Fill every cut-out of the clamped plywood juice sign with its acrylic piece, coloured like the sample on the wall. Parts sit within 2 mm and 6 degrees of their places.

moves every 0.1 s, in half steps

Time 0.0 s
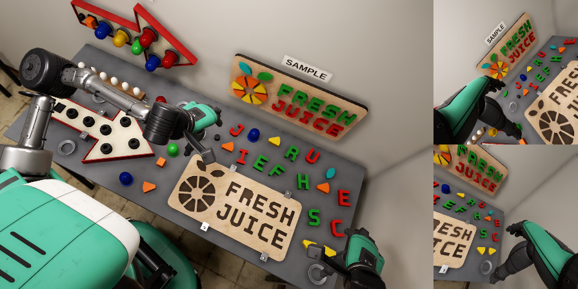C566 R581669259500600500567500575096t515488623i521606624m504606625r487607622l472604602e538660171 L501662329500600500434500425096t515512623i521394624m504394625r487393622l472396602e413635354

hold
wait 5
R499498502
hold
hold
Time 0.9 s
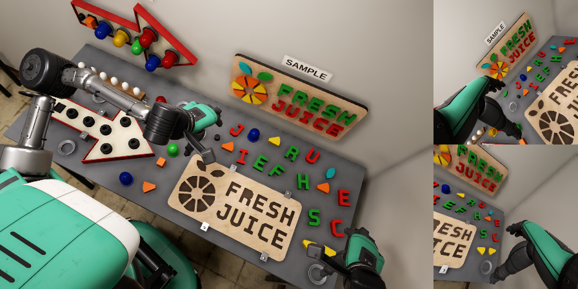C566 R581668260500600500567500575096t515488623i521606624m504606625r487607622l472604602e538660171 L501663329500600500434500425096t515512623i521394624m504394625r487393622l472396602e413635354

hold
hold
R500500500
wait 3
R500500497
Re498500499 Le498500499
R501500498
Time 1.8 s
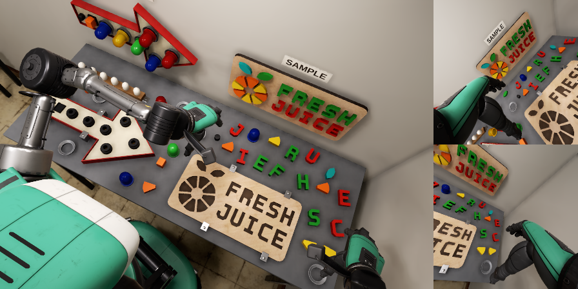C566 R581668259500600500567500574096t515488623i521606624m504606625r487607622l472604602e538660171 L501662329500600500434500425096t515512623i521394624m504394625r487393622l472396602e413635354

R501500498
hold
R500500500
L500498500
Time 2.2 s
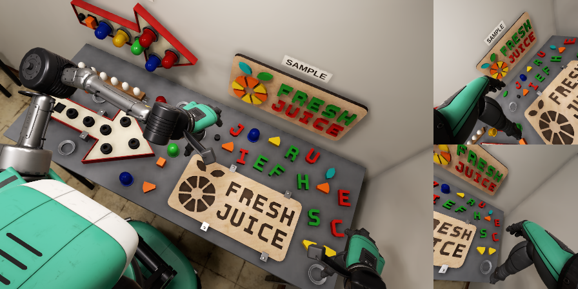C566 R581669259500600500567500574096t515488623i521606624m504606625r487607622l472604602e538660171 L501663329500600500434500425096t515512623i521394624m504394625r487393622l472396602e413635354

R500500497
hold
hold
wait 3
R498498503
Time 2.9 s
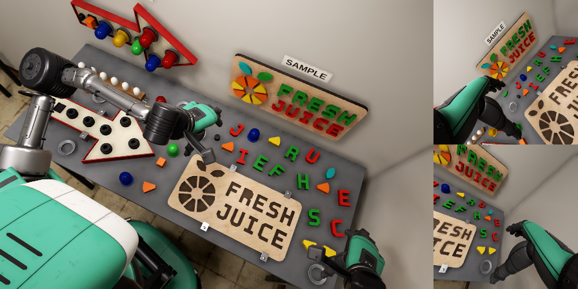C566 R581669259500600500567500574096t515488623i521606624m504606625r487607622l472604602e538661171 L501662329500600500434500425096t515512623i521394624m504394625r487393622l472396602e413635354

hold
R498498503
hold
R500498500
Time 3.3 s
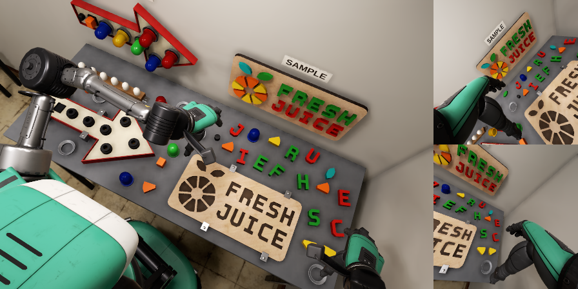C566 R581669259500600500567500574096t515488623i521606624m504606625r487607622l472604602e538659171 L501662329500600500434500425096t515512623i521394624m504394625r487393622l472396602e413635354

hold
R498494499 L498494499e503506502
R498480499e496480495 L497480498e512514504
R497462498503502500500e493456493 L497464498501500498500e520514502
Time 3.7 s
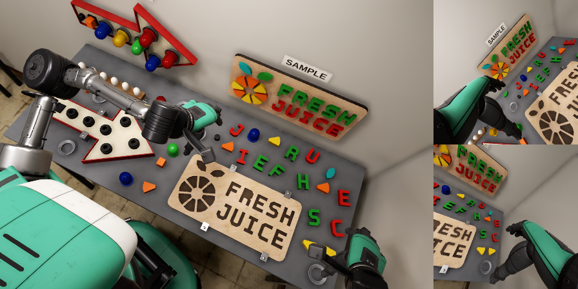C566 R581666259500600500567499574096t515488623i521606624m504606625r487607622l472604602e538658171 L501660329501600500434500425096t515512623i521394624m504394625r487393622l472396602e414636354

R498448496e487430488 L498450499e521506498
R500446497e483418485 L498448499e517494493
R498462499e485428489 L498462499e513494492
R499468502e489436492 L500468500e510492493
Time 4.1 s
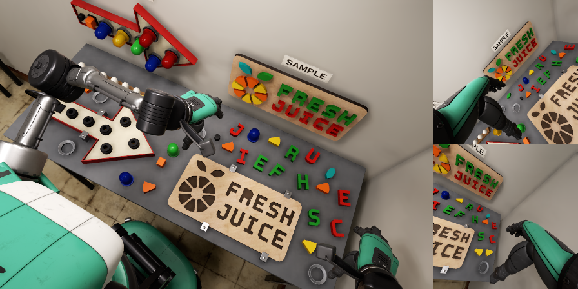C566 R580656259501600501567499574096t515488623i521606624m504606625r487607622l472604602e535642168 L501650329501600500434501425096t515512623i521394624m504394625r487393622l472396602e418636353

R502466501e487430491 L502464501e511488491
R502462501e486424492 L502462501e513490489
R502468501500500500500e489432495 L502470501e514500491
R502484501499500502500e494454498 L500486503499500502500e514512491
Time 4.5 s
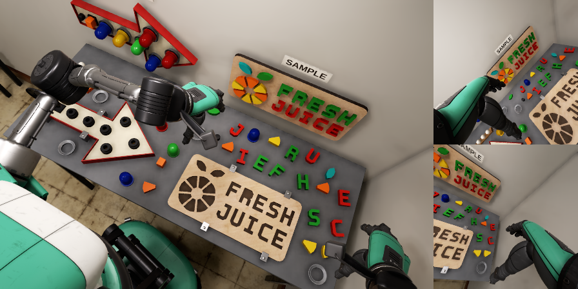C566 R581649259500600501567499574096t515488623i521606624m504606625r487607622l472604602e532627167 L501642329501600500435501424096t515512623i521394624m504394625r487393622l472396602e420634351

Le512518494
hold
R500500503
hold
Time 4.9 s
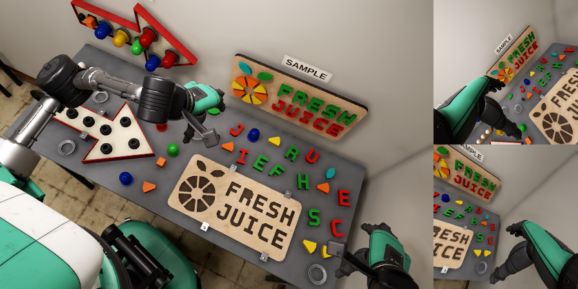C566 R581649260500600500567500574096t515488623i521606624m504606625r487607622l472604602e532624167 L501643329500600500435500424096t515512623i521394624m504394625r487393622l472396602e422637350

hold
B500497506
B502489520
B504479538
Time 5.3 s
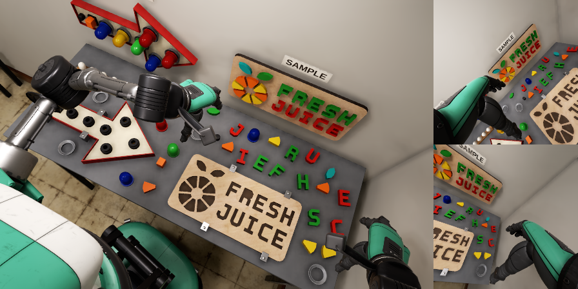C566 R581648264500600501564499577096t515488623i521606624m504606625r487607622l472604602e535624168 L499643331501600500437500422096t515512623i521394624m504394625r487393622l472396602e421637349

B507471553
B508467561
B508467561
B506471554
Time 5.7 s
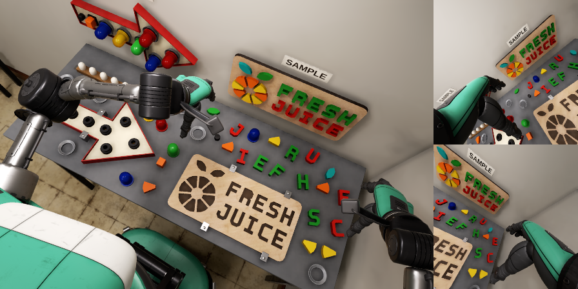C566 R589649283499600501550500586096t515488623i521606624m504606625r487607622l472604602e557624181 L497643335500600500452500412096t515512623i521394624m504394625r487393622l472396602e415637340

B505479541
B503489523
hold
hold
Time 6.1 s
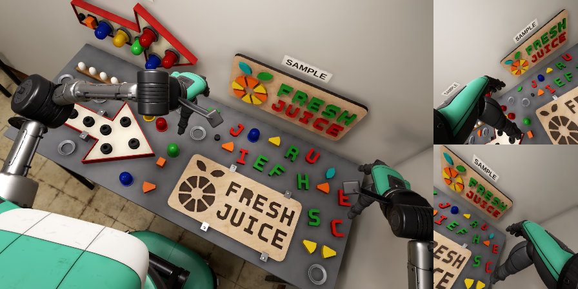C566 R590649291500600500545500589096t515488623i521606624m504606625r487607622l472604602e567624189 L495643337500600500457500410096t515512623i521394624m504394625r487393622l472396602e412637336

L496498499
hold
hold
hold
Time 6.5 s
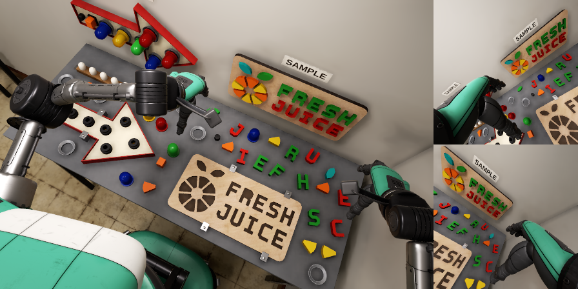C566 R590649291500600501545500589096t515488623i521606624m504606625r487607622l472604602e567624188 L494643337501600500457500410096t515512623i521394624m504394625r487393622l472396602e412637336

hold
hold
hold
hold
hold
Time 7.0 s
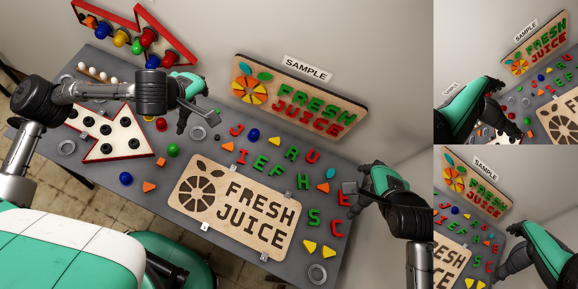C566 R589649291500600501545500589096t515488623i521606624m504606625r487607622l472604602e567624188 L494643337501600500457500410096t515512623i521394624m504394625r487393622l472396602e412637336

Ri499500500m500491500r500498500
Ri497500500m500470494r500475500l501490505
Ri495500500m501448474r501445484l504460505
Ri495500500m502450454r502441458l507438483
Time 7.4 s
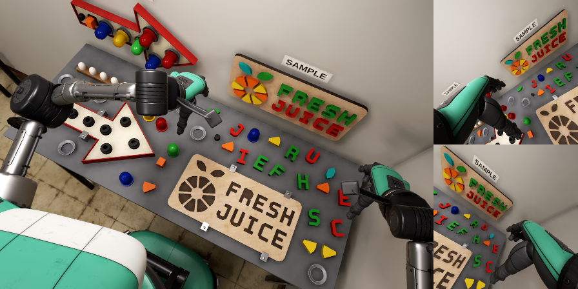C566 R590649291500600501545500589086t515488623i518605624m504573617r488577620l473589609e567624188 L494643337501600500457500410096t515512623i521394624m504394625r487393622l472396602e412637336

Rm502471458r502463446l506449456
Rr501488463l503477457
Rl500498474
Rm500499498r500501497l500500494
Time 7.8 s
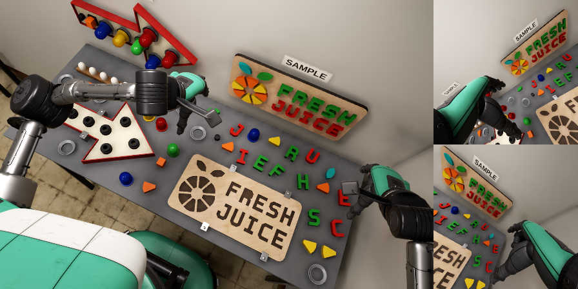C566 R590649291500600501545500589072t515488623i515605624m506544576r490540568l478538563e567624188 L494643337501600500457500410096t515512623i521394624m504394625r487393622l472396602e412637336

Rm500500499r501500498l501500498
R500504500t500504501i500490502l501500498 L496502502500502500500
R500518500500498500500t500510502i500484502 L485510504500508500500e473500503
R503538500500494500500t500511501i500485501 L469522509500516500500e449512505
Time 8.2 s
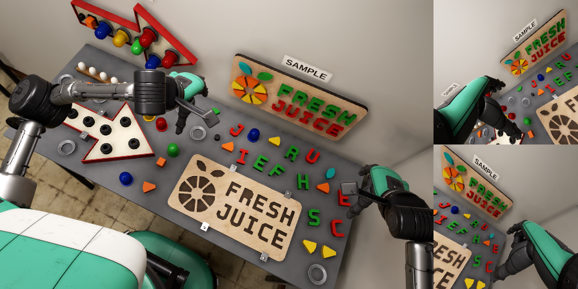C566 R590651291500600501545500589063t515492624i515596626m506544575r490540566l479539560e567626188 L493644337500600500455500411096t515512623i521394624m504394625r487393622l472396602e410637336

R506564499500492500500t500513500i500496500 L448536517500526500500e420532504
R507586500500488500500t500507500i500501500e514644518 L434550523500534500500
R508600503500486500500t500505501i500492500m500500499l500501499 L420560529500540500500
R509612501500486500500t500501500i500499500m500500499l500501500 L413564531498544499500
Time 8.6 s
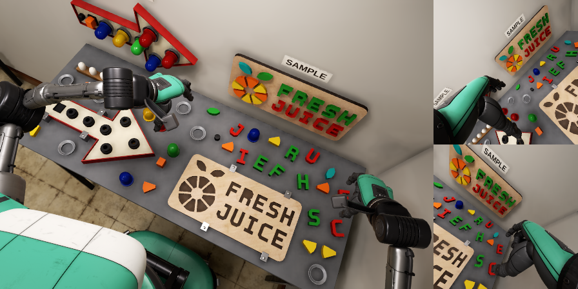C566 R591667291499600501537499593048t515504625i515589626m506544574r491540566l479539560e569651191 L480654342500600500435500424096t515512623i521394624m504394625r487393622l472396602e389645336

R510614500500486497500t500504500i500498500 L410566529498544499500
R508614499500486497500t500516499i501488500m500500498r499501498l500500498 L410564529500544500500
R511614498500486500500t500500499i500500499m500500501r500501500l500499500 L410564529500546500500
R511614498500484500500i500504500r500500501 L412566530500546500500
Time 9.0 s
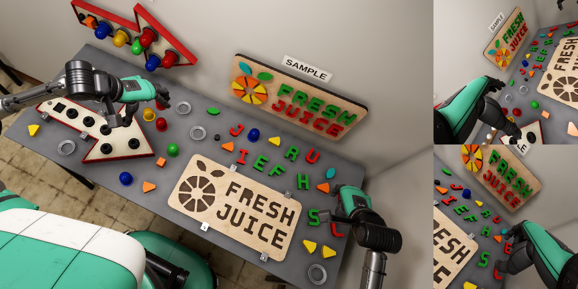C566 R593692291500600501528499596033t515513625i516580626m506544573r490540565l479539559e564667190 L461668348500600500414500449096t515512623i521394624m504394625r487393622l472396602e363653325

R512614501501486498500t500492500l500500501 L412566533500546500500
R510608503501486498500 L412566533500544500500
R509600501500488500500 L412564533503544500500
R507586500500490500500 L411566531503546500500
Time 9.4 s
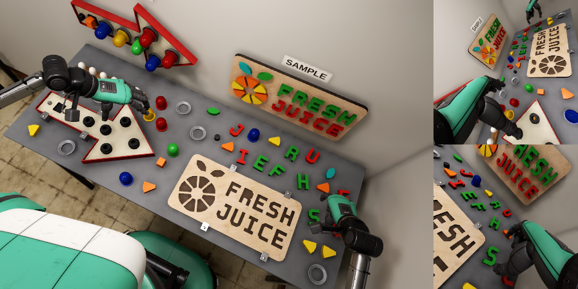C566 R596715291500600500517500599046t515505624i515588626m506544575r490540566l478539560e561675190 L443682355500600500402500480096t515512623i521394624m504394625r487393622l472396602e347650312

R507566500501492498500 L411566531502546501500
R506546499501494498500 L416564531500544500500
R503526500 L423558528500542500500
R502512501500498500500 L432550522502536501500
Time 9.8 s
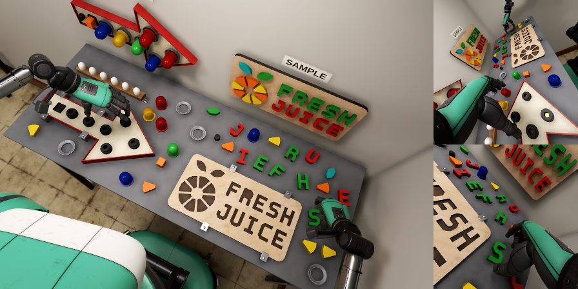C566 R597726291500600501513499599046t515505625i515588626m506544575r490540566l478539560e559679192 L425695361501600499401501511096t515512623i521394624m504394625r487393622l472396602e343648308

R500504500 L448538517502528501500
L465526511502520501500
L480516508500512503500
L489508505
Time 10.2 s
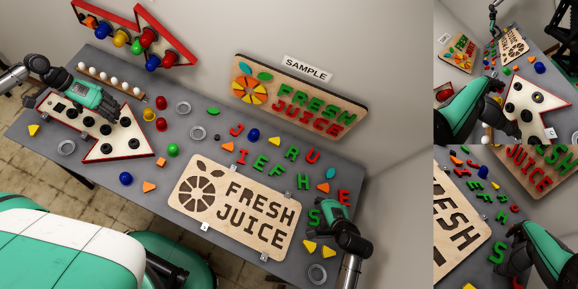C566 R597727291500600501512499599046t515505625i515588626m506544575r490540566l478539560e559679192 L416702364500600500404500527096t515512623i521394624m504394625r487393622l472396602e344650308

L496502502500502500500
L498500499
hold
hold
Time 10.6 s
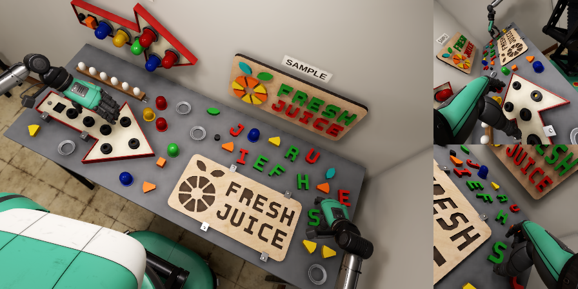C566 R597727291500600501512499599046t515505625i515588626m506544575r490540566l478539560e559679192 L416702364500600500404500528096t515512623i521394624m504394625r487393622l472396602e344650308

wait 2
R504500498
hold
R502500497
hold
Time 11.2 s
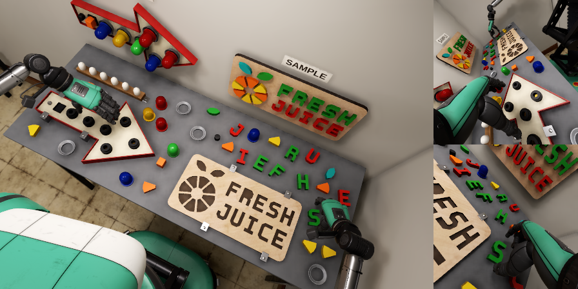C566 R597727291500600501512499599046t515505625i515588626m506544575r490540566l478539560e559679192 L416702364500600500404500528096t515512623i521394624m504394625r487393622l472396602e344650308

R500500500
hold
R498506499
R497514498
R495522496501500498500
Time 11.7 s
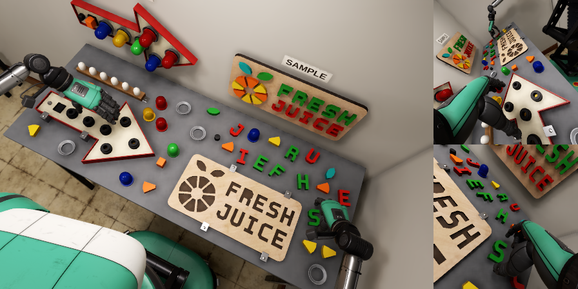C566 R597728291500600501512499599046t515505625i515588626m506544575r490540566l478539560e558680191 L416702364500600500404500528096t515512623i521394624m504394625r487393622l472396602e344650308

R497524498
R497522500
R499514502
R500508500
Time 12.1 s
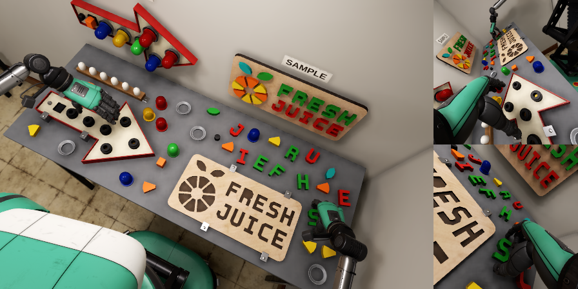C566 R596733291501600501512499599046t515505625i515588626m506544575r490540566l478539560e557681191 L416702364500600500404500528096t515512623i521394624m504394625r487393622l472396602e344650308

hold
hold
hold
Rt500505500i500497500
Rt500510500i500492500
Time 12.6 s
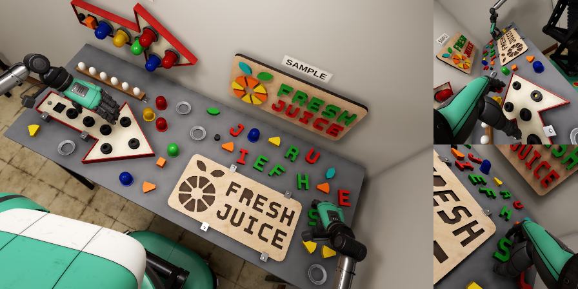C566 R596733291501600501512499599045t515506625i515588626m506544575r490540566l478539560e557681191 L416702364500600500404500528096t515512623i521394624m504394625r487393622l472396602e344650308

Rt500511500i500490500
Rt500508500i500490500
Ri500496499m500500499r500500499
Rt501514498i501488498m500500497r500500497l501500498
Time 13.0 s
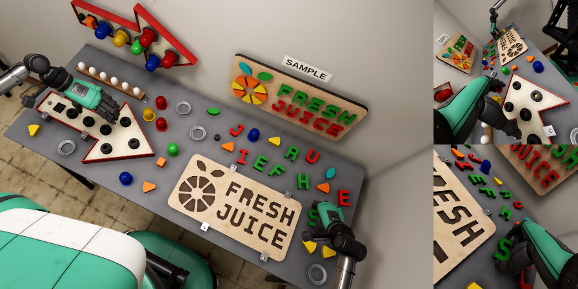C566 R596733291501600501512499599033t515514625i515580626m506544574r490540566l478539560e557681191 L416702364500600500404500528096t515512623i521394624m504394625r487393622l472396602e344650308

Rt501523495i502479496
Rt501523495m500500497r500500497l501500497
R500492500t502525495i503474495m500500497r500500497
R500474500m500500497r500500497l501500497
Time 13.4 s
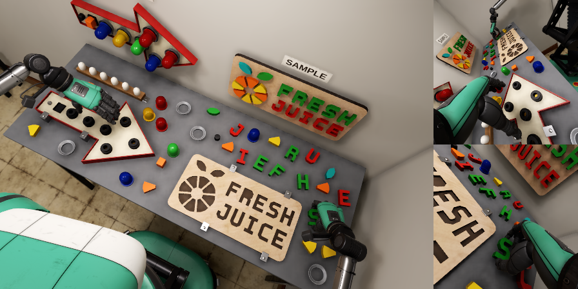C566 R596733291501600501512499599030t515516624i515579625m506544570r490540562l479539557e557681191 L416702364500600500404500528096t515512623i521394624m504394625r487393622l472396602e344650308

R494462501500502500500m500500497r500500497
R478464504500506500500i502475495m500500497r500500497l500500498
R453474508499512502500i502476495m500500497l500500498 L500500500
R423478511500520503500
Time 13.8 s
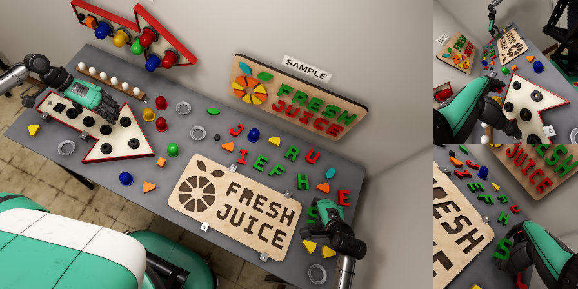C566 R592726292501600501517499599030t515516624i515579625m506544567r491540559l479539554e557679189 L416702364500600500404500528096t515512623i521394624m504394625r487393622l472396602e344650308

R401488514500526500500t502524495i502477495m500500497r499501498l500501498
R389506516500530500500
R398518518500528500500
R421518514502522501500t502523495i502478496m500501499r500502499l500501499
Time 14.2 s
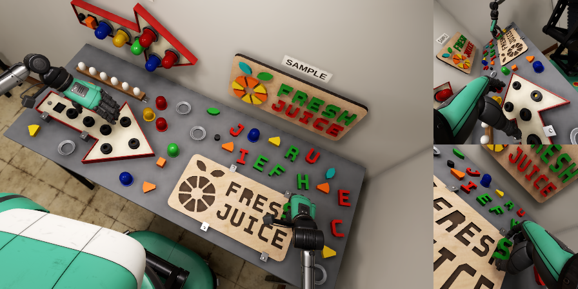C566 R571726295501600501536498593030t515516624i515579625m506544564r490540557l479540552e552685187 L416702364500600500404500528096t515512623i521394624m504394625r487393622l472396602e344650308

R447510508502516501500m500501499
R469504505499510502500l500501499
R486500502r500502499
hold
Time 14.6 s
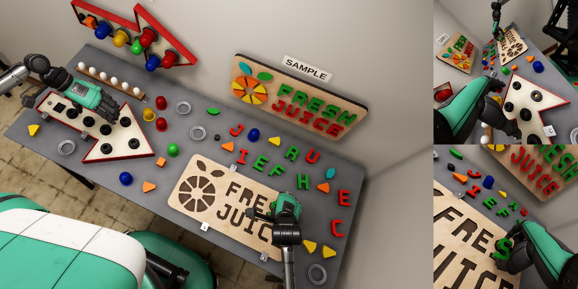C566 R563727297501600501544499590031t515516624i515579625m506545563r490542556l478541551e549690189 L416702364500600500404500528096t515512623i521394624m504394625r487393622l472396602e344650308

R500500500
R500500500
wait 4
R499508502501500498500
R499514504
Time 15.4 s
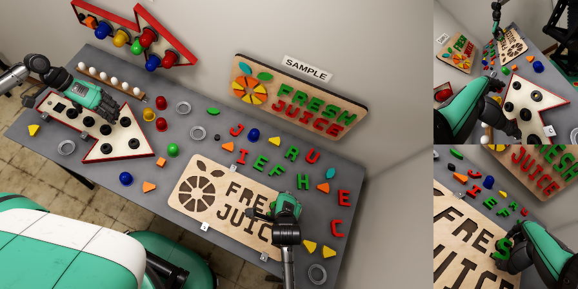C566 R563728297501600501543498590031t515516624i515579625m506545563r490544556l478541551e549690189 L416702364500600500404500528096t515512623i521394624m504394625r487393622l472396602e344650308

R500514503
R500510500500502500500
R500508500
R500508500
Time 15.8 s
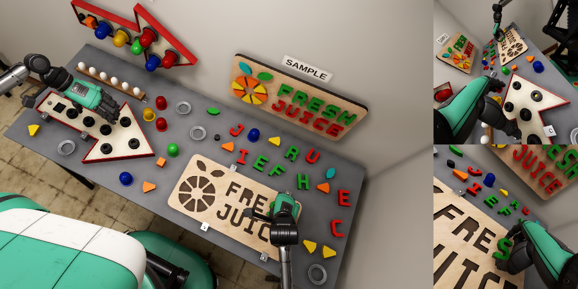C566 R563731297501600501544498590031t515516624i515579625m506545563r490544556l478541551e548691189 L416702364500600500404500528096t515512623i521394624m504394625r487393622l472396602e344650308

hold
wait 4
Rt501511499i501489499
Rt500499500i500499500
Ri500501500
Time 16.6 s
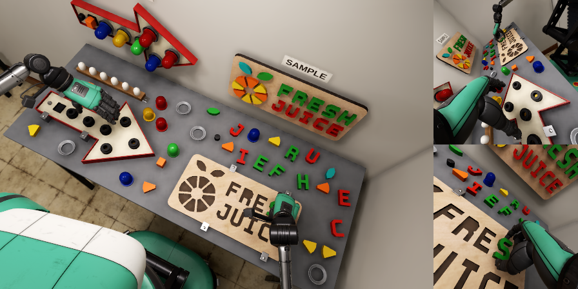C566 R563731297502600501544498590033t516515624i515580626m506545563r490544556l478541551e548691189 L416702364500600500404500528096t515512623i521394624m504394625r487393622l472396602e344650308

Rt500499500i500501500
Rt500498500i500502500
R500498500t500497500i500502500
R500496500t500490500i500508500m500499504r500498504l500499503
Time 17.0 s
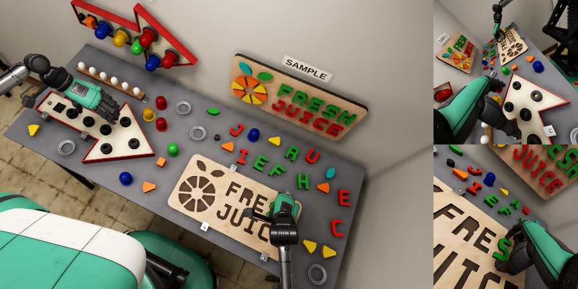C566 R563731297501600501544498590037t515512624i515583626m506545563r490543556l478541551e548691189 L416702364500600500404500528096t515512623i521394624m504394625r487393622l472396602e344650308

R500490500i500506500m500499506
R500476500t500494500i500503500m500500506r500498507l501498506
R502464501500498500500t500499500m500500506r500500504l500499504
R511466508500496500500m500500505r500500504l500500502
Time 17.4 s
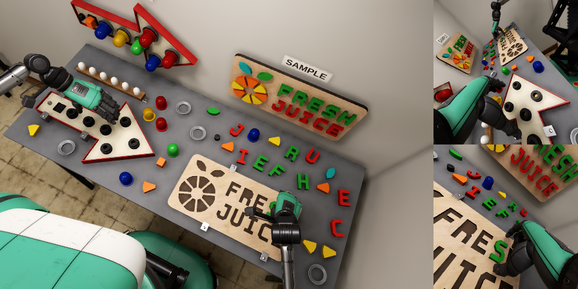C566 R563726297502600502543498590046t515505624i515588626m506544571r490541563l478539557e549690190 L416702364500600500404500528096t515512623i521394624m504394625r487393622l472396602e344650308

R523478519499492502500m500499504l500500502
R544488534499486502500r500500502l501499502
R564494549500480500500m500500501l501499502
R580496560500474500500r500499501
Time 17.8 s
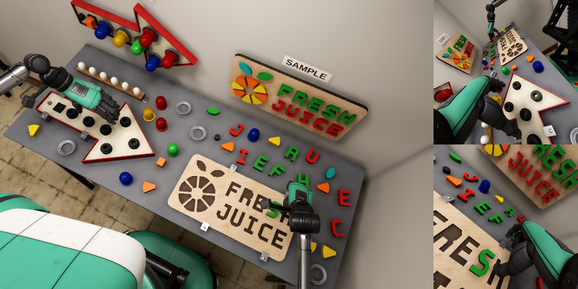C566 R573724305501600501533499595045t515505624i515588626m506543574r490541565l479539559e554688197 L416702364500600500404500528096t515512623i521394624m504394625r487393622l472396602e344650308

R586500565500472500500r500499501l500500501
R583508565500474500500
R574518558500476500500
R557516544501480498500
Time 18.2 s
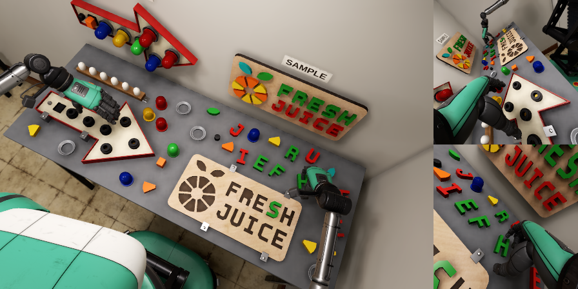C566 R590726318500600500514500599045t515506624i515588626m506544574r490540566l479539559e559686214 L416702364500600500404500528096t515512623i521394624m504394625r487393622l472396602e344650308

R541512532501486498500
R525508520501492498500
R515504511501496498500
hold
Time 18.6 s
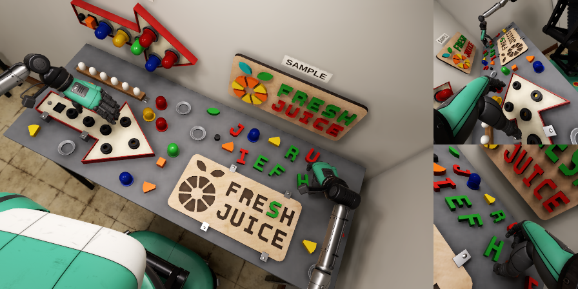C566 R595727322500600500508500600045t515506624i515588626m506544574r490540566l479539559e559685222 L416702364500600500404500528096t515512623i521394624m504394625r487393622l472396602e344650308

hold
R500498500500500500500
hold
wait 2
R498508499502500501500
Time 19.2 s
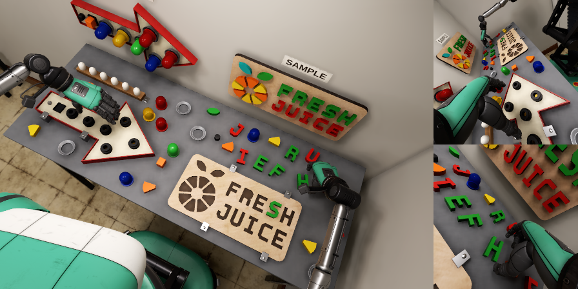C566 R595727322500600500508500600045t515506624i515588626m506544574r490540566l479539559e559685222 L416702364500600500404500528096t515512623i521394624m504394625r487393622l472396602e344650308

R496516499
R496522499502498501500
R498522499
R500518500
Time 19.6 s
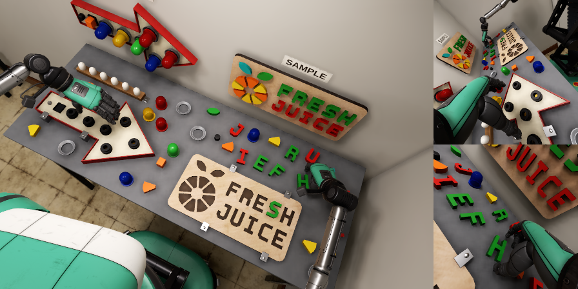C566 R594731322499600501507499600045t515506624i515588626m506544574r490540566l479539559e558686222 L416702364500600500404500528096t515512623i521394624m504394625r487393622l472396602e344650308

R500512500
hold
hold
hold
Rt500505500i500495500
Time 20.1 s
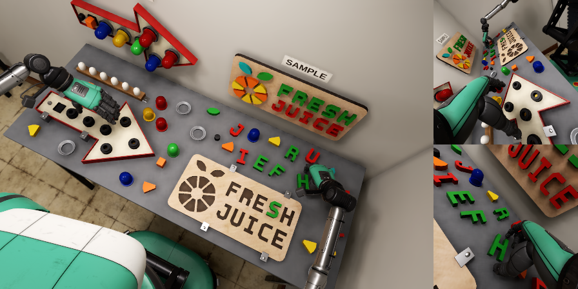C566 R594733322499600501507499600045t515506624i515588626m506544574r490540566l479539559e558687222 L416702364500600500404500528096t515512623i521394624m504394625r487393622l472396602e344650308

Rt500510500i500490500
Rt500511500i500489500
Rt500502500i500498500
Rt500509499i501491499m500500498r500500499l500501499
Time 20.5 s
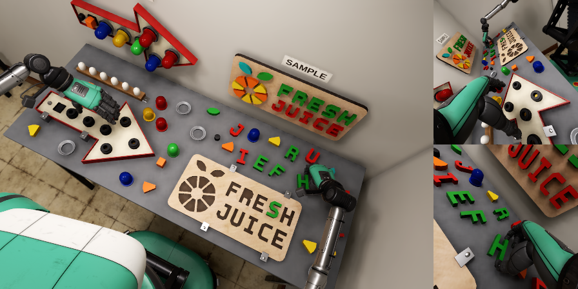C566 R594733322500600501507499600034t515513625i515580626m506544574r490540566l479539559e558687222 L416702364500600500404500528096t515512623i521394624m504394625r487393622l472396602e344650308

Rt501518497i502482497m500500497r500500497l501500497
Rt501524495i502477495m500500497l501501497
Rm500500497r500500497
R500490500t502525495i503474494m500500497r500500497l501500498
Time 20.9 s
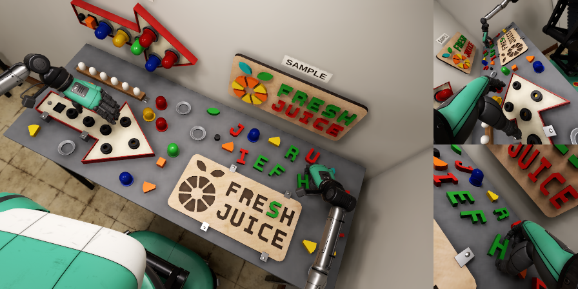C566 R594733322500600501507499600031t515515624i515578625m506544571r490540563l479540556e558687222 L416702364500600500404500528096t515512623i521394624m504394625r487393622l472396602e344650308

R500472500m500500497l500500498
R496462495500502500500m500500497r500500497l500500498
R490464483500506500500i502475495m500500497l500500498
R481474464500512500500t502524495i502476495m500500497r499501497l500501498
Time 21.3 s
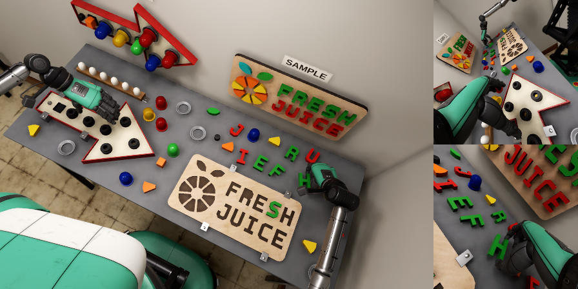C566 R593727321500600501509499600031t515515624i515578625m506544567r491540559l479540554e559685219 L416702365500600500404500528096t515512623i521394624m504394625r487393622l472396602e344650308

R471478444502518501500
R461486427500524503500t502523495i502477495m500501498l500501498
R455496418500528503500t502523496m500501498r500501498
R454508417499528502500t502522496l500501499
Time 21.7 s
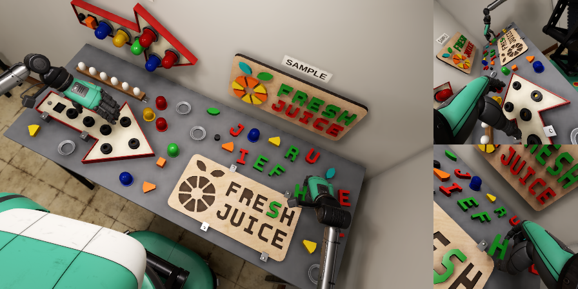C566 R586724307500600502526498597031t515515624i514578625m506545564r490541557l478541552e558684201 L416702364500600500404500528096t515512623i521394624m504394625r487393622l472396602e344650308

R455518423499526502500i503478496r500501499l500501499e475496415
R463520436499522502500t501521496i503479496r500502499
R474514451499516502500
R485508467499512502500i502480496
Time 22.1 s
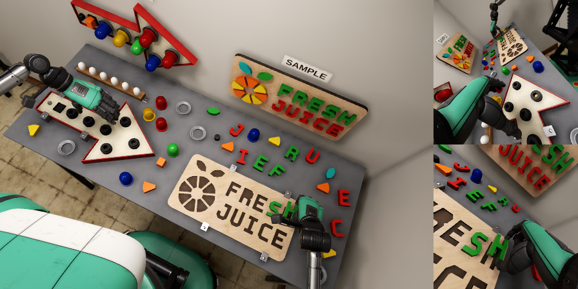C566 R578727293500600503541498591031t516515624i515578625m506545563r490543556l478542551e553683186 L416702364500600500404500528096t515512623i521394624m504394625r487393622l472396602e344650308

R490504480i502479496
R494502491
hold
hold
hold
